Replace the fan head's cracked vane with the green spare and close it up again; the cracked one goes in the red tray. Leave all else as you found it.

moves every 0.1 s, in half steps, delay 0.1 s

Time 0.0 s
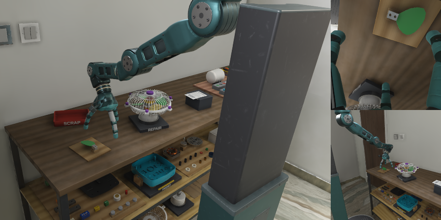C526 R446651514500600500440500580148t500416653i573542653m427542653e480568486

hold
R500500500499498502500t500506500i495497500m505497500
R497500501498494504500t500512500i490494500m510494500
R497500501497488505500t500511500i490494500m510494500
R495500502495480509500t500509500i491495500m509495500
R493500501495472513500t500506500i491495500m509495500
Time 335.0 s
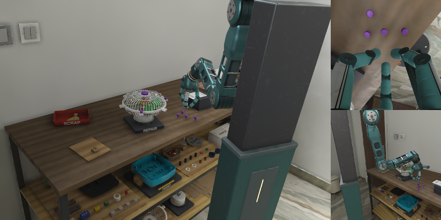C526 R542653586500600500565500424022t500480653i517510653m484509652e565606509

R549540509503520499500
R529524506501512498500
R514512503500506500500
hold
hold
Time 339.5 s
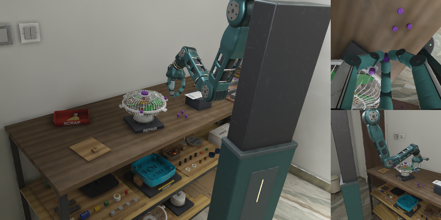C526 R519638590500600500566500425008t500488652i511507652m489506652e557603520

R407442502500486500500
R404454498499486502500
R398468498499486502500
R394480496500486500500
R390490496500484500500
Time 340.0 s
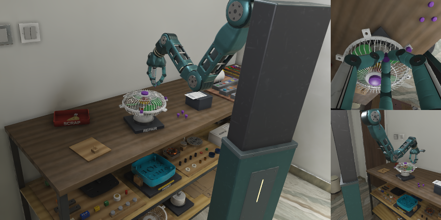C526 R493625590500600500575500434008t500488652i511506652m489506652e543597530

R389498493501484503500
R391506489501484503500
R402518490500486500500
R419530492500490500500
R443534493501492503500
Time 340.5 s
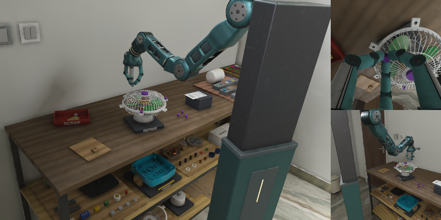C526 R465627587501600500584499445008t500488652i511506652m489506652e527587534

R471530496
R489520499
R497510501
R500504500
hold
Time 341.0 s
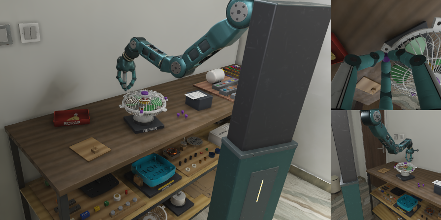C526 R459633586500600500585500447008t500488652i511506652m489506652e523584534

hold
hold
R501508498t500518490i477486484m523488484
R502516496t500519489i475484482m525486482
R502520496t500520488i475484481m525486481
R501518498i475484481m526486481
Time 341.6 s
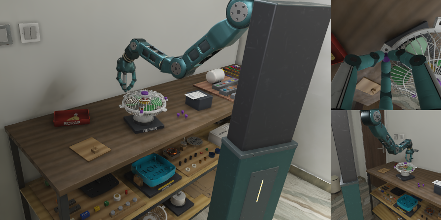C526 R459634586500600500585500447008t500488652i511506652m489506652e524585533

R500514500i475484481m526486481
R500512500
R500510500
R500510500
R500512500
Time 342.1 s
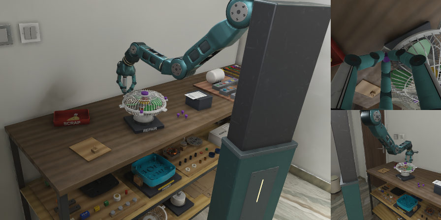C526 R459638585500600500585500447008t500488652i511506652m489506652e524585533

R500514500
R500520500i474484481m525486482
R502524501
R502526501i475484481m525487481
R503532499t501519489i475484481m525487482
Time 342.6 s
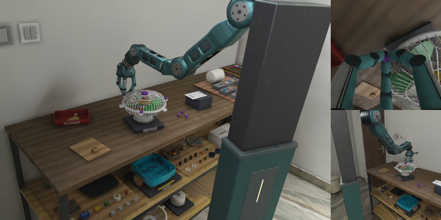C526 R459640585499600501585501447008t500488652i511506652m489506652e524585533

Rt501519489i475484481m525487482
R503528499
hold
hold
R503516499t500510495i486492493m513492493
R503506499t500501500i499500500m501500500
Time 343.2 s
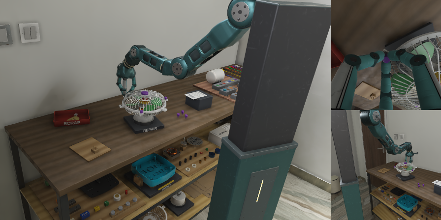C526 R459641585499600501585502447008t500488652i511506651m489506651e524585533

R503500499t500499500i501500500m499500500
R503496499t500499500i501501500m499501500
R503486499t500498499i501501499m499501499
R502478501t500498499i502501499m498501499
R501478512t500497499
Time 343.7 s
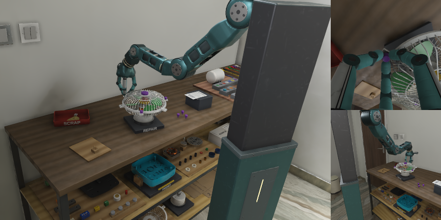C526 R459640585500600500585500447013t500485652i513508652m487507652e524585533

R501486521t500497500i502501500m498501500
R500496522t500497501i502501501m498501501
R499506515i502501501m498501501
R499514506
R500520500
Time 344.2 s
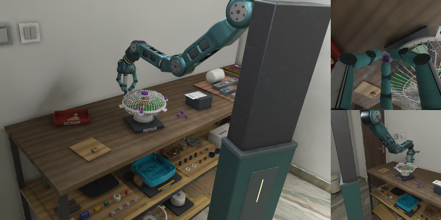C526 R459637589500600500585500447019t500481652i516509652m485509652e523583536

R502526496m498501501
R500530496
R499530497m494503504
R501526498m492505506
Rm490506508
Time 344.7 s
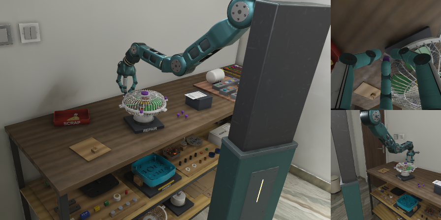C526 R459639589499600500585501447016t500481652i516509652m489506647e523583536

Rm488507508
Rm487508509
Rm486508509
Rm485509510
Rm484509509
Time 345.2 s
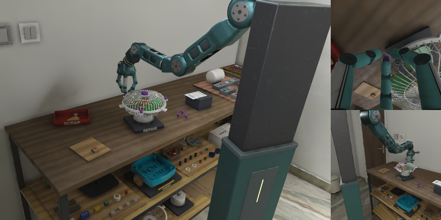C526 R459639589499600500585501447017t500481652i516509652m488507649e523583536

R501520503m484509509
R500512504m484510508
R500504504m484509508
R502496501m485509506
R501496498
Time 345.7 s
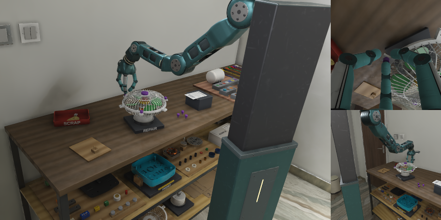C526 R459638590499600500585501447022t500481652i516509652m483510654e523582537

R502500496m491505502
Rm505497497
Rm511494495
Rm511494495
R502494501
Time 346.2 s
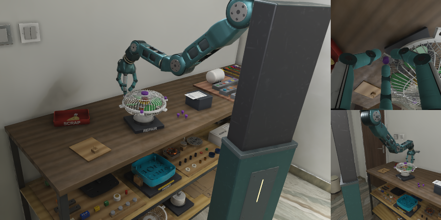C526 R459637590500600500585500447026t500481652i516509652m477514656e523582536

R502486501500498500500
R514474503500494500500
R531466505500490500500
R555468510500484500500
R576474514500478500500
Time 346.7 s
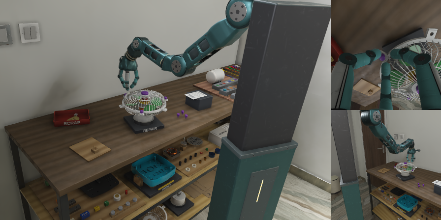C526 R462632591500600500587500451022t500481652i516509652m483510653e525584537

R590484517498474499500
R597494516498470499500
R599504517498468499500
R599512517500470500500
R595524517501472498500
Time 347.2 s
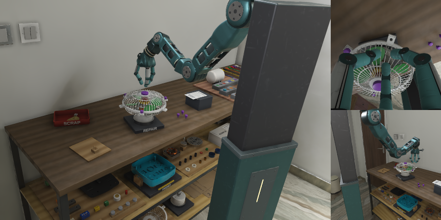C526 R485628595500600500597500474022t500481652i516509652m483510653e538590538

R591538515499472497500
R585550514498474499500
R581560512500476500500
R580564511500476500500
R578564510500476500500
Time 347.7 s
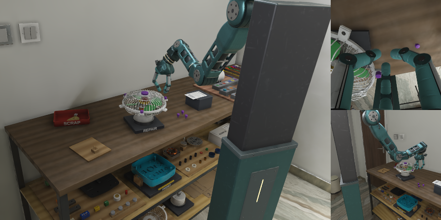C526 R509639599500600500600500498022t500481652i516509652m483510653e551594539

R578566510501476498500
R577566512501476498500
R572560512500476500500
R564552510500480500500
R548540507501486498500
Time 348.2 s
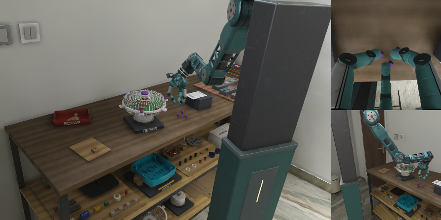C526 R530656603499600500598501520022t500481652i516509652m483510653e559594542

R529524504501490498500
R514512503
R504504500
R502500501
hold
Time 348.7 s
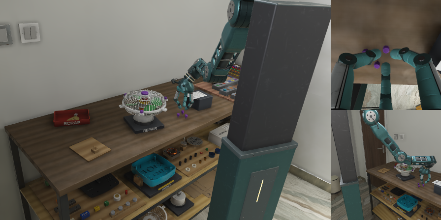C526 R537663604500600500596500528022t500481652i516509652m483510653e562592545

hold
hold
R497514501
R496526503
R496528503
R499522502
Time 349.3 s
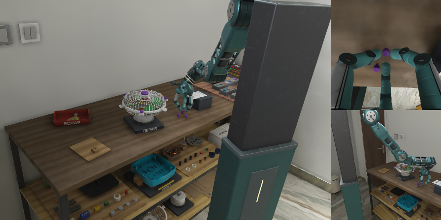C526 R537666604500600500596500528022t500481652i516509652m483510653e562591546

R500516500
R500510500
R500506500
R500504500
hold
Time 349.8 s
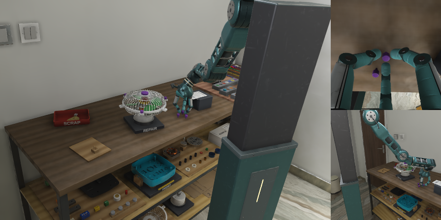C526 R537669604500600500596500528022t500481652i516509652m483510653e561590547

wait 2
Rt500503500i498499500m503498499
Rt500505500i496498500m505497499
Rt500505500
Rt500505500i496498500m504498500
Rt500505500i496498500m504498500
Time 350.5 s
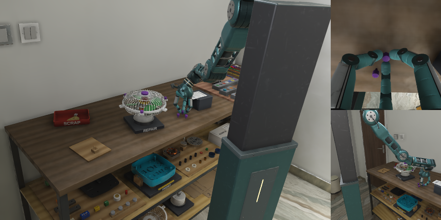C526 R537670604500600500596500528014t500485653i514508652m486508652e561590547

Rt500500499i501500500m504498500
Rt500506497i493496496m507496496
Rt500512494i485491491m514492491
Rt500512494i485491491
hold
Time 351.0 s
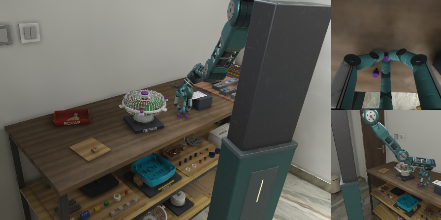C526 R537670604500600500596500528009t500488652i512507652m489506652e561590547

hold
R497494501
R494486499500498500500
R481470497500496500500
R468454497500496500500
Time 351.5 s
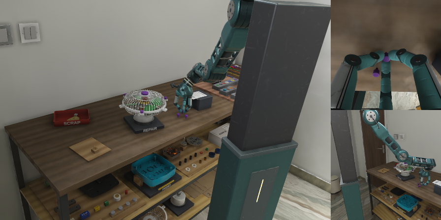C526 R536668604500600500596500528009t500488652i512507652m489506652e561590547

R447438498500494500500
R431428494500490500500
R422424494500490500500
R420424495498490499500t500512494i484490490m514492491
R418426494498488499500t500510495i486491492m512493493
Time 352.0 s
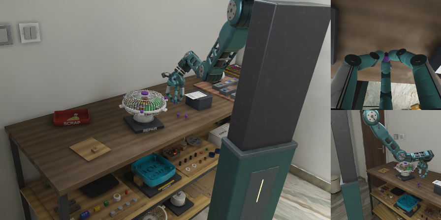C526 R522652603500600501594500535009t500488652i512507652m489506652e555591545

R415428495499488502500
R410438492499488502500
R407446493500488500500
R411464493500488500500
R424482495499490502500
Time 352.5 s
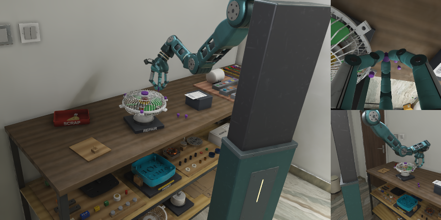C526 R498634601500600500589500545009t500488652i512507652m489506652e542583549

R447496498499492502500
R471504499
R489504499
R496502500
hold
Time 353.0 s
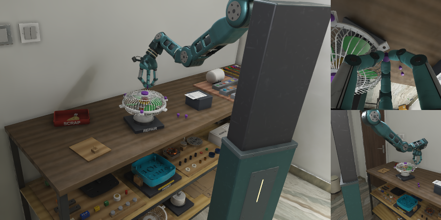C526 R486633600500600500587500550009t500488652i512507652m489506652e535577552

hold
hold
R499510497t500513493i483489489m516492490
R497516492i482489488m517491489
R497520492t500514493i482489488m517491489
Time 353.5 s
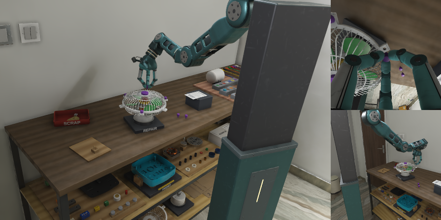C526 R485634599500600500587500550009t500488652i512507652m489506652e535577552

R499518497i482489488m517491489
R500516500
R500512500
R500510500
R500512500
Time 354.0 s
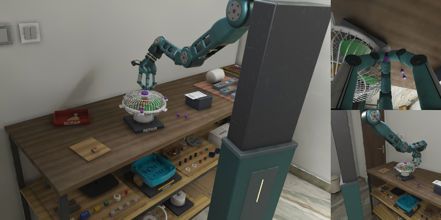C526 R485638599500600500587500550008t500488652i512507652m489506652e534578551

R500512500
R500514500
R501520498t501516491i480487486m519490487
R501522498t501518490i478486484m522489485
R501526498t501520488i476485482m524488483
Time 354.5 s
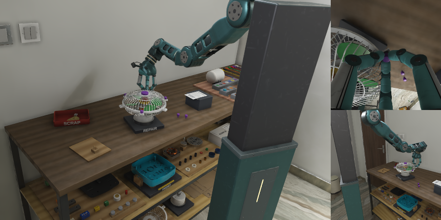C526 R485640599499600500587501550008t500488652i512507651m490506651e534578551

R503530499i476485482m523488483
Rm523487483
R503526499499500497500
hold
hold
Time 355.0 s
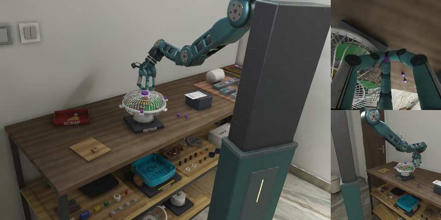C526 R485641599498600501586501550008t500489651i512507651m490506651e534577552

R503516499t500510495i487492493m512493493
R503506499t500500501i499500500m501500500
R503500499t500499500i501500500m499500500
R501494498t500499500i501501500m499501500
R501486498t500498499i501501499m499501499
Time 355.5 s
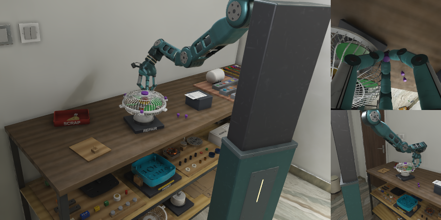C526 R485641599500600500586500550012t500487652i513508652m488507652e534578551

R503478499t500498499i502501499m498501499
R511478505
R519486512t500497501i502501501m498501501
R518496514t500497501m498501501
R513506509t500497501i501501501m498501501
